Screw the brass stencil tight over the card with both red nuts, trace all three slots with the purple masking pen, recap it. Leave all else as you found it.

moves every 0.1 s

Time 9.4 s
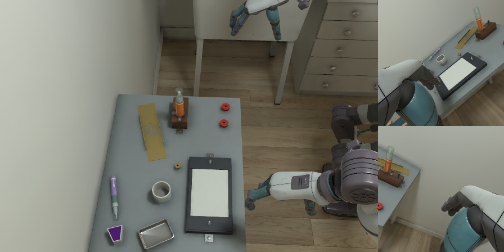C554 R556720498500600500402500520119t521486652i530630654m506630655e599670607 L559726349501600500598499480119t521513652i530370654m506370654e663749326

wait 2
L499501501
L498501502
L497502502501500500500
L495503503e495503502
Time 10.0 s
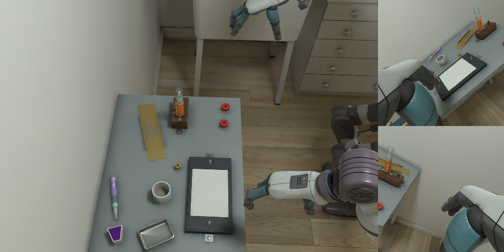C554 R556720498500600500402500521119t521486652i530630654m506630655e599670607 L558727350501600500598499480119t521513652i530370654m506370654e663749326

L494504505502499499500e493504502
L492505506e492503502
L491506507502499499500e492503502
L490505508502499499500e492504502
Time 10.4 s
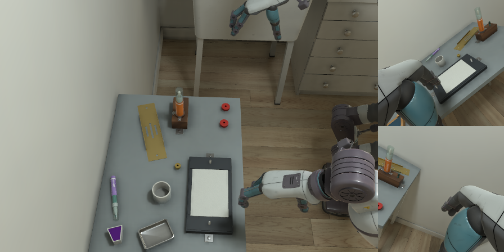C554 R556720498500600500402500521119t521486652i530630654m506630655e599670607 L555729352502600503598498481119t521513652i530370654m506370654e659750327

L489506509502498499500e490504503
L487507510502498499500e489505503
L486508511503499499500e488505504
L485508513503499499500e487505504
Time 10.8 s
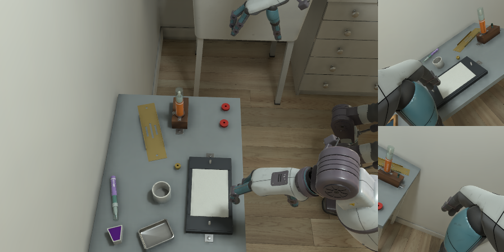C554 R556720498500600501402500521119t521486652i530630654m506630655e599670607 L550732357504600506599497484119t521513652i530370654m506370654e654752328

L484507514503498499500e486504504
L484508516502498499500e485505505
L483507517502499499500e484504505
L482508518503499499500e483504505
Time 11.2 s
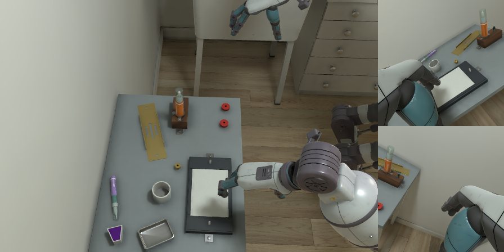C554 R556720498500600501402500521119t521486652i530630654m506630655e599670607 L543735364506599510599496486119t521513652i530370654m506370654e648753330

L481508519503498499500e482504506
L481507520503498499500e482503506
L481506521502498499500e481502506
L480506522502498499500e480501507
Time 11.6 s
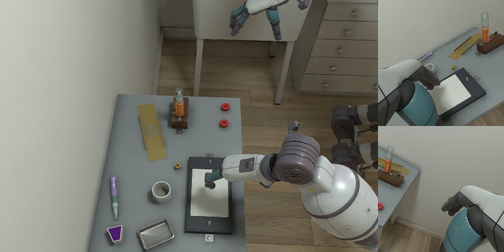C554 R556720498500600501402500521119t521486652i530630654m506630655e599670607 L535738373508599514599494488119t521513652i530370654m506370654e640754332

L480506524502498499500e480501507
L480506524502498499500e479500507
L480506524501498499500e479499507
L480504524501497499500e478497508
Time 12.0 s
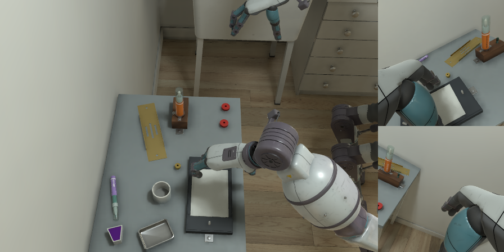C554 R556720498500600501402500521119t521486652i530630654m506630655e599670607 L526741383510598516599491491119t521513652i530370654m506370654e630753335

L481503525e479497508
L481503525500498500500
L481503525500497500500
L482502525500497500500e480493507
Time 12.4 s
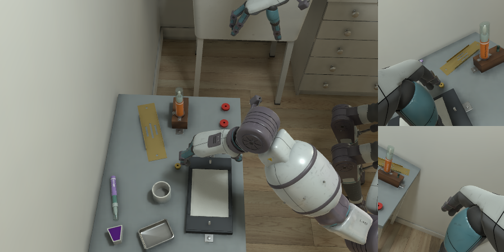C554 R556720498500600501402500521119t521486652i530630654m506630655e599670607 L518742394511598517599490495119t521513652i530370654m506370654e621750338

L483502524500497500500e481490506
L483501522499497500500e482489505
L484501522499497500500e482489506
L485500522499497501500e483489506
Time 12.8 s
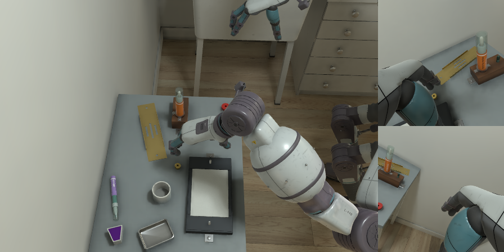C554 R556720498500600501402500521119t521486652i530630654m506630655e599670607 L511743404511598516599489499119t521513652i530370654m506370654e612746341

L485500520498497501500e484488505
L486500518498497501500e484487505
L486499517498497501500e485487505
L487499516498497501500e486486505
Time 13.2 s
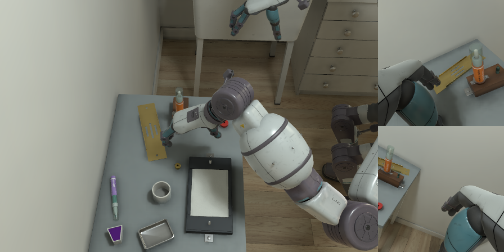C554 R556720498500600501402500521119t521486652i530630654m506630655e599670607 L504743412510599513599489504119t521513652i530370654m506370654e605740344

L488499515498496501500e487485504
L489499513498496502500e489486503
L489499512498497502500e490487503
L489498510498497502500e490485503
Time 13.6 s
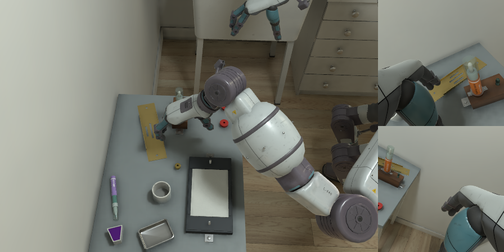C554 R556720498500600501402500521119t521486652i530630654m506630655e599670607 L499742418508599510599491510119t521513652i530370654m506370654e600734346

L490498508497496502500e491486503
L491498507497496502500e492487503
L492499507498497502500e493487502
L492499506498498502500e494489502
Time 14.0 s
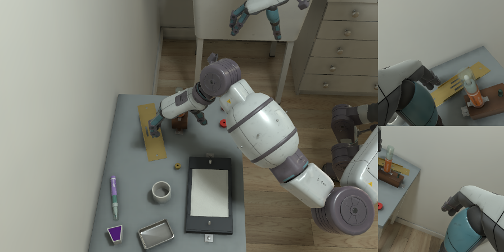C554 R556720498500600500402500521119t521486652i530630654m506630655e599670607 L495742421505600506599494515119t521513652i530370654m506370654e596728347

L493498504498497501500e494489502
L493498503498497501500e495487501
L494498503498497502500e496490501
L495498502498498502500e497492501
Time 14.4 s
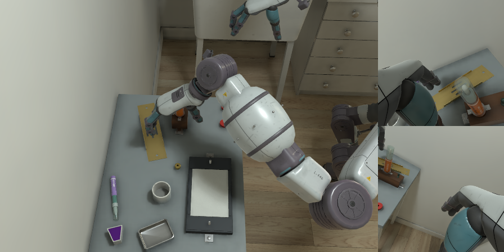C554 R556720498500600501402500521119t521486652i530630654m506630655e599670607 L492741423503600503598497519119t521513652i530370654m506370654e593724348

L495499502499498501500e497492501
L496499501499498501500e498492500
L497499501e498495501
L497499501499499501500e499496500
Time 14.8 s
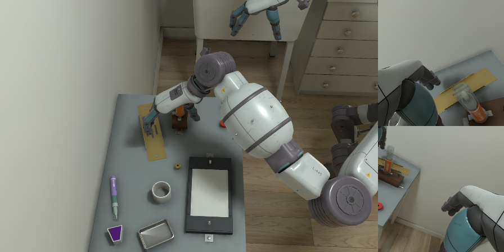C554 R556720498500600500402500521119t521486652i530630654m506630655e599670607 L490741423501600501598499522119t521513652i530370654m506370654e592721349

L497499500499499501500e499495500
hold
hold
L500500500
hold
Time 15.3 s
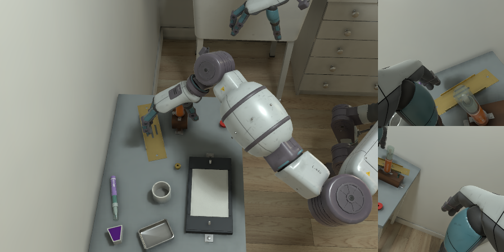C554 R556720498500600500402500521119t521486652i530630654m506630655e599670607 L489740423500600500597500523119t521513652i530370654m506370654e592719349

hold
hold
Li501500500
Li502500500m501500500
Li503500500m503500500
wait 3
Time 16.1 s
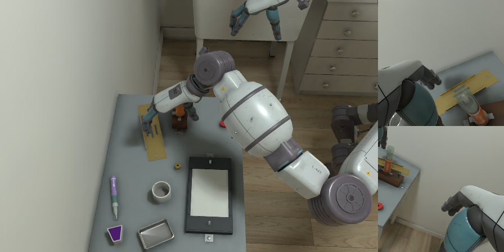C554 R556720498500600500402500521119t521486652i530630654m506630655e599670607 L489740423500600500597500523119t521514652i533371654m509370654e592719349

hold
Li501500500
Lt500498501i501505501m500503500
L499500499t500494501i500509501m500506500
L499500498t500491501i500511500m500509500
L499501496t500489501i500510500m500510500
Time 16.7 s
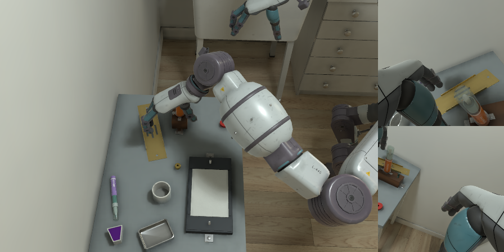C554 R556720498500600500402500521119t521486652i530630654m506630655e599670607 L489740423500600500597500523107t521507653i533382655m509378654e592719349

L498502493t500489501i500510500m500511500
L496502491i500510500m500511500
L495503490i500510500m500511500
L494504490t500499498i500510500m500511500
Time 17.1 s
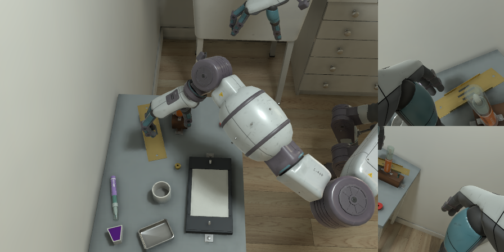C554 R556720498500600500402500521119t521486652i530630654m506630655e599670607 L487742419500600500597500523084t522497654i534395655m509392654e593720348

L493505489t500495499i500511500m501510500
L491506489t500492499i500511500m501510500
L490507491t500490500i500505500m500511500
L489508494t500490500i500505500m500505500
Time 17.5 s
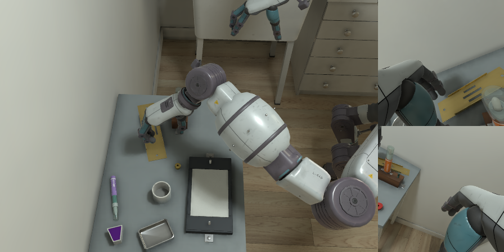C554 R556720498500600500402500521119t521486652i530630654m506630655e599670607 L483744415501600500597499523062t522488653i533406655m509405654e594720347

L488508497499500501500t500489500m500505500
L488508501t500489500
L489508505t500493499i500505499m500506499
L490508508t500501500i500501500m500501500e492500507
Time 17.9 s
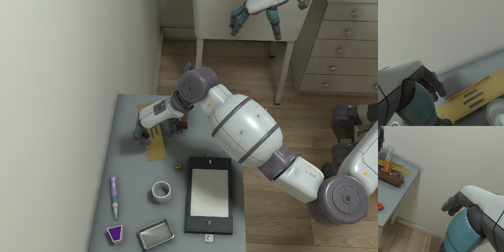C554 R556720498500600500402500521119t521486652i530630654m506630655e599670607 L478748416500600500597500523046t522476653i533411654m509410654e591722350

L491507510t499500500i500499500e492502508
L492505511t500493500i500502500m500502500e491502509
L493505511t501478496i499509498m499509497
L495504511t500499500i500499500m500499500
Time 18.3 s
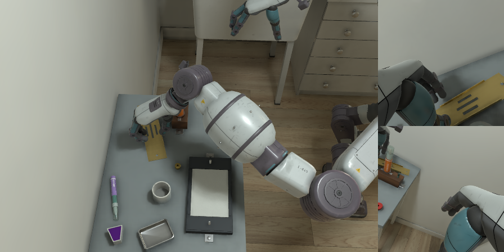C554 R556720498500600500402500521119t521486652i530630654m506630655e599670607 L475750420500600500597500523029t522465651i533416653m509415653e588723353

L497504510
L498502508
L498501506
L499501504
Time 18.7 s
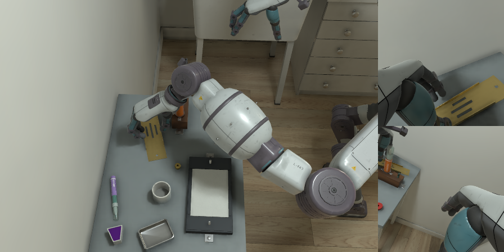C554 R556720498500600500402500521119t521486652i530630654m506630655e599670607 L474751424500600499597500523045t521475653i534409654m509409654e585724355

L499501502
hold
hold
hold
L500503502
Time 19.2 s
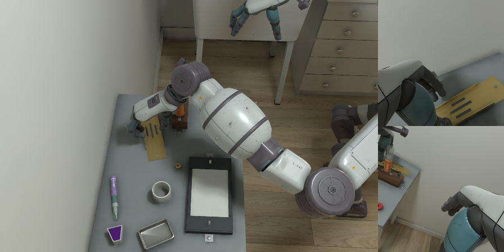C554 R556720498500600500402500521119t521486652i530630654m506630655e599670607 L474751424500600500597500523045t521475653i534409654m509409654e585724356

L500508504
L499512504501500500500
L499513503
L499510501
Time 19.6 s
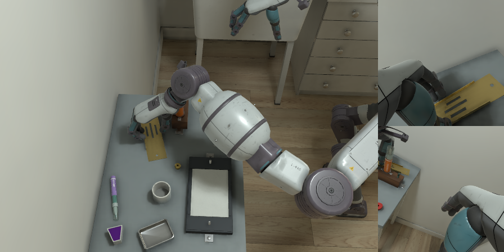C554 R556720498500600500402500521119t521486652i530630654m506630655e599670607 L474756426500600500597500523045t521475653i534409654m509409654e585726356

L500507501
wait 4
L500501499
L500502499
L500503500
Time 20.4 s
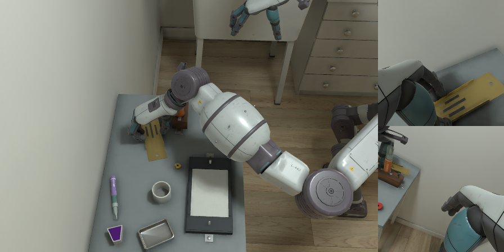C554 R556720498500600500402500521119t521486652i530630654m506630655e599670607 L474757426499600500597500523045t521475653i534409654m509409654e585726356

L500503500m500499501
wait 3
Lt500497500i500503500m500503500
Lt500496500i500504500m500504500
Lt500496500i500504500m500504500
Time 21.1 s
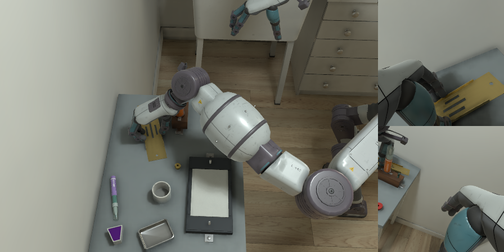C554 R556720498500600500402500521119t521486652i530630654m506630655e599670607 L473757426499600500597501523039t521472653i534412654m509412654e585727356

Lt500496500i500504500m500504500
Li500499500m500504501
Lt500497500
Lt500496500m500505500
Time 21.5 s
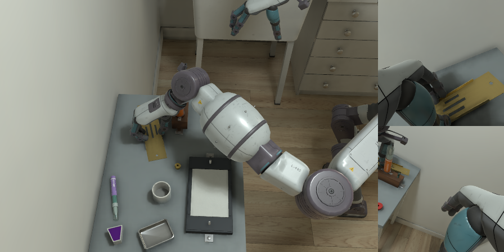C554 R556720498500600500402500521119t521486652i530630654m506630655e599670607 L474758426500600500597500523034t521469653i534412654m509417655e585727356

Lt500496500m500505500
Lt500496500m500505500
Lt500501500m500505500
Lm500505500
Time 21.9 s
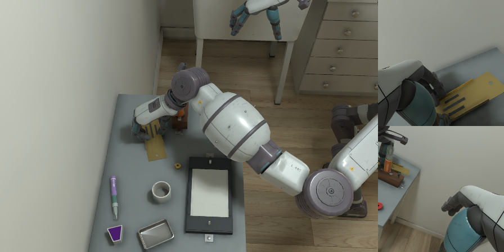C554 R556720498500600500402500521119t521486652i530630654m506630655e599670607 L474758426500600500597500523030t521467653i534412654m509424655e585727356

Lm500505500
Lm500505500
Lm500505500
Lm500505500
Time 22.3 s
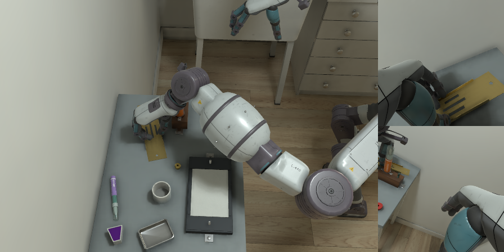C554 R556720498500600500402500521119t521486652i530630654m506630655e599670607 L474758426500600500597500523027t521468653i534412654m509430655e585727356

Lm500505500
Lt500499500m500501499
Lt501488497i500505499m499504497
Lt502477494i499511498m499508495
